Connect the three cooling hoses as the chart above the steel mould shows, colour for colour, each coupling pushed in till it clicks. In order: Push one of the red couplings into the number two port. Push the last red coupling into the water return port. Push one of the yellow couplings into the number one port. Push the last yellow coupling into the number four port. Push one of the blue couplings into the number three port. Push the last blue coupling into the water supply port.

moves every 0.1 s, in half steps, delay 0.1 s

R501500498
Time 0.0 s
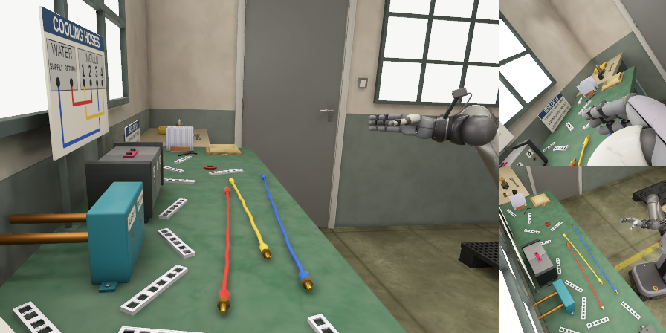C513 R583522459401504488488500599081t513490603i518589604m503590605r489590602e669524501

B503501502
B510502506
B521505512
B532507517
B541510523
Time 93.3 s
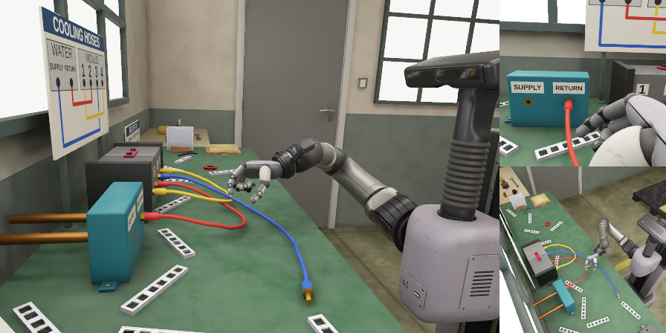C513 R501559417468560427405477522023t513515604i513564605m505537562r491534555e569559510

R586522393501460492500
R585524393501460492500
R582526394500458489500
R581532396503456486500
R575536400504456484500e454472451
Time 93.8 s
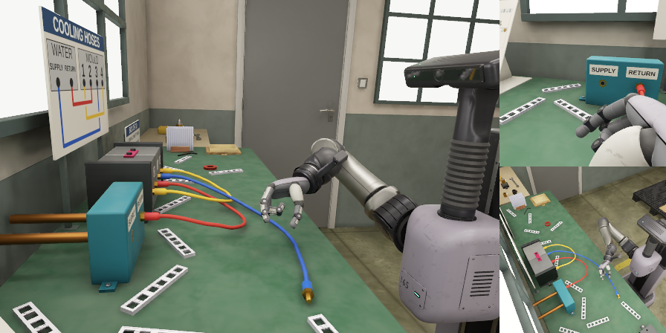C513 R519564395494561421402482494023t513515604i513564605m505537562r491534555e564552504

R563542410504458482500
R549544426507462481500
R530540449506470483500
R516532468507478486500
R506520483503486491500
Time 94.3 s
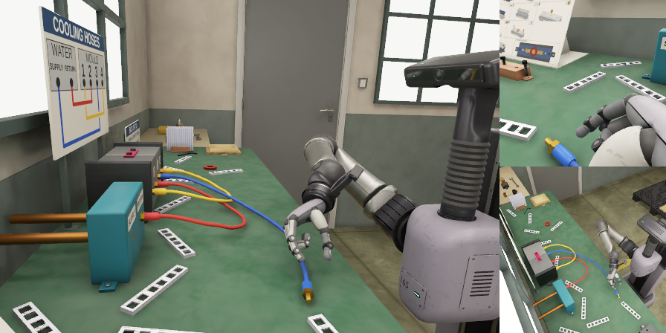C513 R531573379524564426406496466023t513515604i513564605m505537562r491534555e554547494

hold
hold
R501500498
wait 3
R485514484506506502500t500504501i500496501
R472528472509510503500
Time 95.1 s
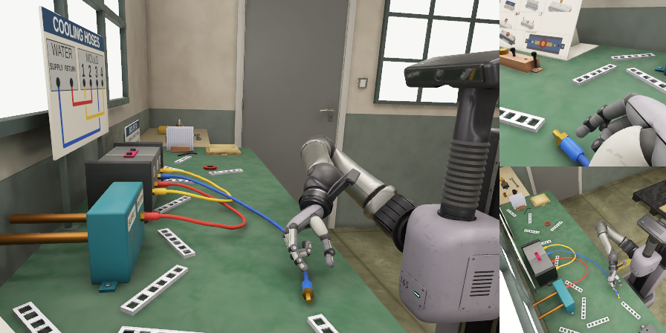C513 R532575378527563428407498463023t513515604i513564605m505537562r491534555e553548493

R473542471t499504500i500496500
R482544479t499505500i500494500
R493534491t500505500i500494500
Rt500504500i500494500
Rt500505500i500494500
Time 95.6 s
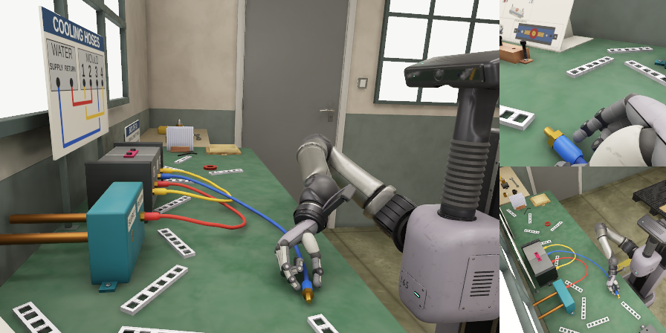C513 R527582374523567429406498467013t513521605i513557606m505537562r491534555e549546487

Ri500494500
Rt498505500i500493500
Rt498502499i500496499
Rt500512496i502487495m500500499r500500499
Rt501523491i504477489m500500497r500500497
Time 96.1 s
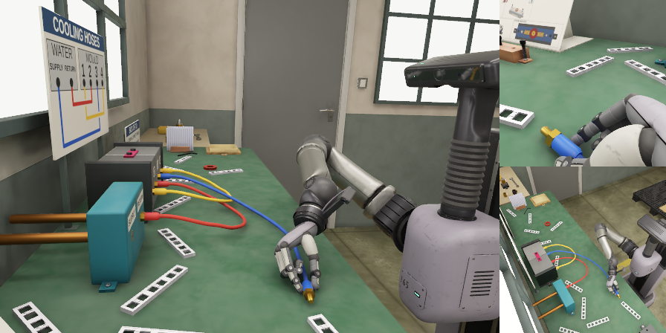C513 R527582374523566429406498467007t514524605i513551606m505537562r491534555e549546487

Rt502530487i505473485
Ri505474486m500500497r500500498
Ri504474486m500500497r500500498
R501500498r500500498
R509488499500504500500m500500497r500500498
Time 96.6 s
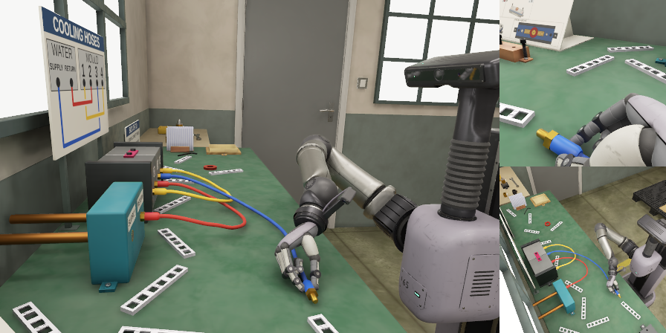C513 R528582374523567429406498467004t515526604i514549605m505537558r491534551e549546487

R516468502500508500500
R523440506500518500500t502525489i504476488m500500498r500501498
R523420513499526502500t502517494i502484494m500500498r500501498
R510416514497536501500t503513496i501488496m500500498r500501498
R492424516497544501500m500500498r500501498
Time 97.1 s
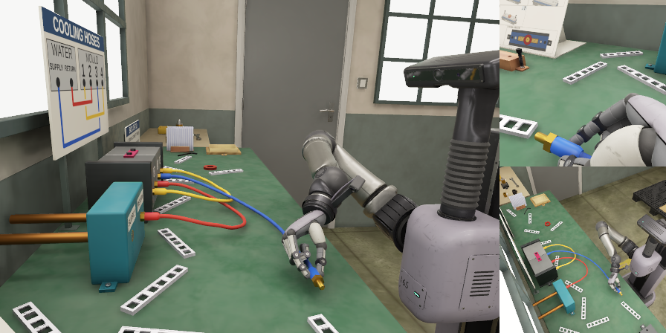C513 R530575375517566427403498475004t512527604i513549605m506537555r491535549e553542488

R470438517500548500500i502486495m500501498
R456450516500550500500r500501499
R443462515500550500500
R435472514500550500500
R431478513502550501500
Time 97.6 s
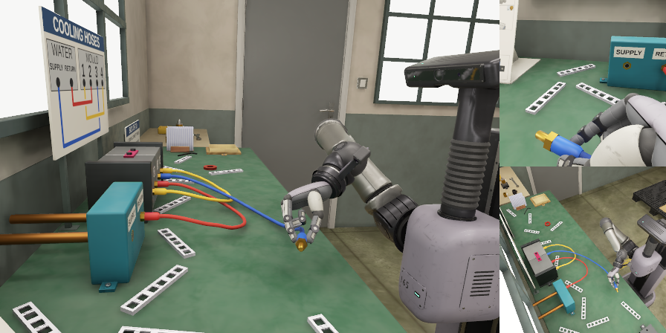C513 R522562379490566425401498511005t513526604i513550606m506538552r491536547e559533483

R429484512502550501500
R429488512502550501500
R429492514502550501500
R427496513502550501500
R427500513500550500500
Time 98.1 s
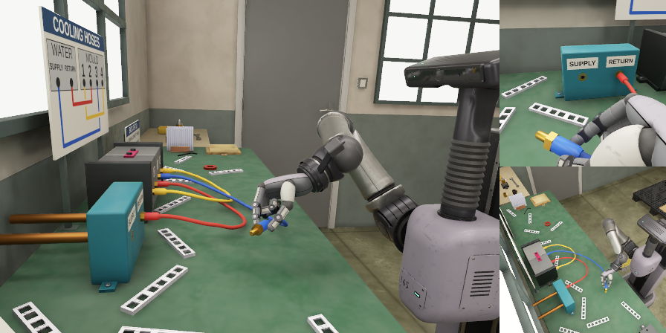C513 R506559383465567434411498545005t513526604i513550606m506538552r491536547e559527473

R426504511500550500500
R426510511501550498500
R424514510503550499500t503513496
R422516509503550499500
R420518509502550501500
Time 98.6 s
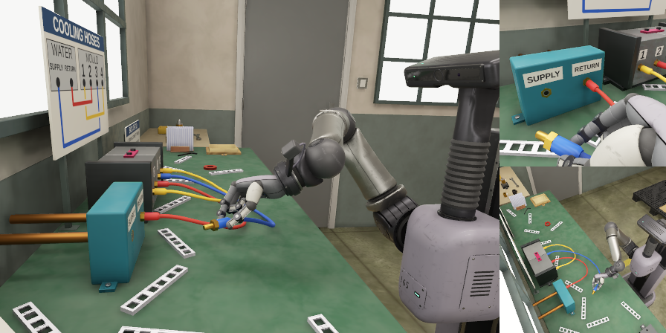C513 R492560385447567449429499571005t513526604i513550606m506538552r491536547e556526462

R421522507502550501500
R419524504500548500500t503514495i503485494
R423524501500544500500t503513496i503487495
R432524498500536500500i502487495
R446520497500528500500
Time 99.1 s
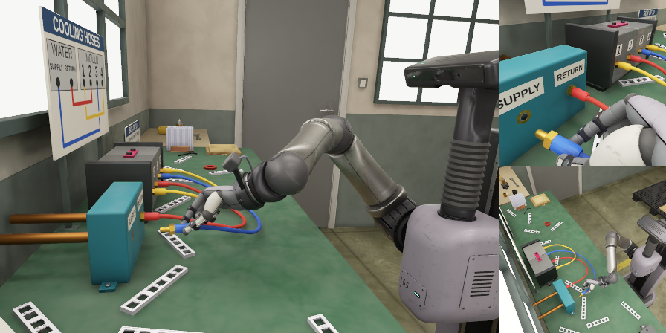C513 R473566388433568472460499592005t515527604i514550606m506538552r491536547e548532441

R465514496
hold
hold
hold
hold
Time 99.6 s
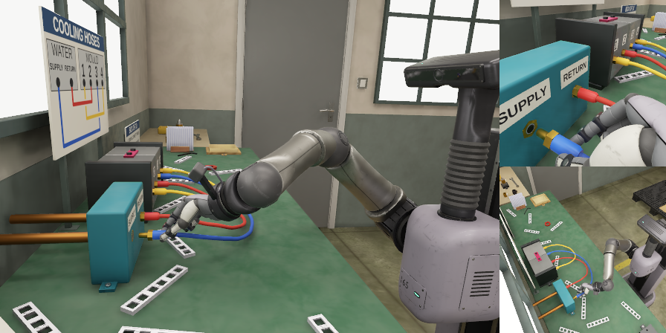C513 R467568388430568479469499595005t515526604i513550606m506538552r491536547e546535436

R498498499501496503500
R496500500501492503500
R489498500
R485498499
R482498497
